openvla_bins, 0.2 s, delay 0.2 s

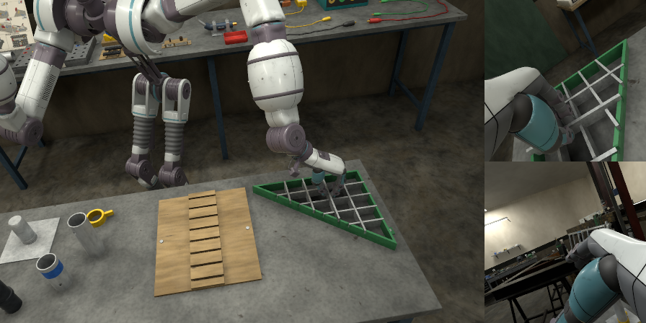R -712 -204 900, 65 72 -25, -58 26 -77, 119, tips 21 -14 152, 30 130 154, 6 130 155. L 267 90 1125, 14 72 68, -99 17 3, 0, tips 21 -48 153, 33 -68 154, 9 -67 154. Base. Camera 890, -8 -73 -68

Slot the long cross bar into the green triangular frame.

128 128 128 128 128 128 255 128 128 128 128 128 128 128 128 128 128 130 130 128 128 128 0 128 128 128 128 128 128 128 128 128 128 128 128
